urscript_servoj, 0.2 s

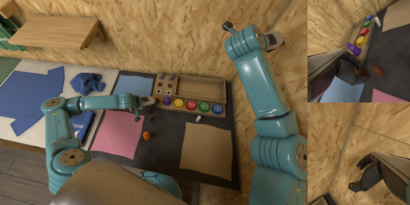R joints 105 -2 -60 53 15 -98 87, 715 -92 403, 49 -1 -87, 59 -73 34, 58, tips 15 10 124, 21 83 126, 4 83 126. L joints 55 67 -65 124 45 -55 39, 461 246 49, 0 1 -100, -92 40 0, 27, tips 15 -26 125, 21 -68 126, 4 -68 125. Torso joints 270. Base. Camera 189 11 781, 38 28 -88, 50 -86 -6
servoj([1.8292, -0.0304, -1.0510, 0.9229, 0.2618, -1.7115, 1.5214]) # right
rq_move(102) # right
set_thumb([0.015, 0.010, 0.124]) # right
set_index([0.021, 0.083, 0.126]) # right
set_middle([0.004, 0.083, 0.126]) # right
servoj([0.9632, 1.1707, -1.1418, 2.1608, 0.7893, -0.9535, 0.6729]) # left
rq_move(183) # left
set_thumb([0.015, -0.026, 0.125]) # left
set_index([0.021, -0.068, 0.126]) # left
set_middle([0.004, -0.068, 0.125]) # left
set_torso([0.270])
set_base([0.000, 0.000, 0.0000])

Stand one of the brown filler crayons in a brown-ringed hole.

rq_move(101) # right
rq_move(207) # left
set_thumb([0.015, -0.031, 0.125]) # left
set_index([0.021, -0.062, 0.126]) # left
set_middle([0.004, -0.063, 0.125]) # left
